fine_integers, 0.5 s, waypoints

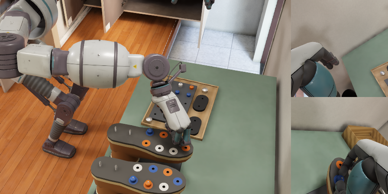R 823 -596 167, 1 0 -100, 65 -76 0, 5, tips 24 40 133, 27 74 135, 9 56 78. L 760 -24 346, 0 0 -100, -100 0 0, 119, tips 22 14 152, 30 -130 154, 6 -130 154. Base. Camera 921 -1332 1052, -19 70 -69, 97 26 0
82311,-59579,16746,29490,10828,116,473,2379,3989,13254,2665,7435,13522,874,5570,7845,76021,-2429,34610,22214,-22202,-15,11900,2152,1357,15193,2991,-12965,15358,581,-13018,15446,0,0,0

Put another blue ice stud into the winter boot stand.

82183,-59485,17098,29472,10824,207,1304,2373,3415,13259,2556,8101,13480,874,5520,8395,76016,-2422,34600,22213,-22202,-19,11900,2152,1357,15193,2991,-12965,15358,582,-13018,15446,42,-75,1
